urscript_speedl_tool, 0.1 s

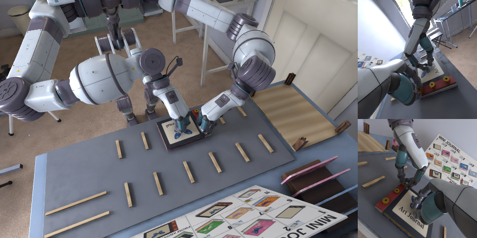R -18 601 430, 0 100 0, 50 0 -87, 0, tips 21 49 152, 33 69 154, 8 68 153. L 94 598 410, -9 99 -6, 85 11 52, 0, tips 20 -48 152, 35 -74 155, 8 -58 150. Base. Camera 1449, -2 80 60, 100 3 0

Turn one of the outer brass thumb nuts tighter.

speedl(in_tool([0.000, 0.000, 0.000, 0.00, 0.00, 0.00]), a=5) # right
rq_move(255) # right
set_thumb([0.000, 0.000, 0.000]) # right
set_index([0.000, 0.000, 0.000]) # right
set_middle([0.000, 0.000, 0.000]) # right
speedl(in_tool([-0.006, -0.001, 0.003, 0.01, 0.01, 0.63]), a=5) # left
rq_move(255) # left
set_thumb([0.000, 0.000, 0.000]) # left
set_index([0.000, 0.000, 0.000]) # left
set_middle([0.000, 0.000, 0.000]) # left
set_base([0.000, 0.000, 0.00])
